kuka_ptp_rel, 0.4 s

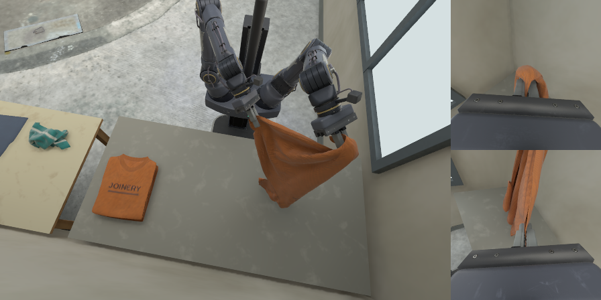R joints -93 20 -69 91 28 40 119, 467 56 1351, 57 59 -57, 82 -44 36, 3. L joints -31 26 -11 41 -65 75 46, 608 298 1512, 70 57 -43, 63 -77 0, 4. Torso joints 590. Base. Camera 893 -28 2069, -38 -2 -92, -16 99 4

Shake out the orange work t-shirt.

R: PTP_REL {A1 1.40, A2 -1.50, A3 -1.24, A4 -14.29, A5 -6.03, A6 18.47, A7 -1.26}
R: GRIP(0.3)
L: PTP_REL {A1 3.16, A2 -1.07, A3 1.93, A4 -0.69, A5 4.19, A6 -2.68, A7 -5.21}
L: GRIP(0.0)
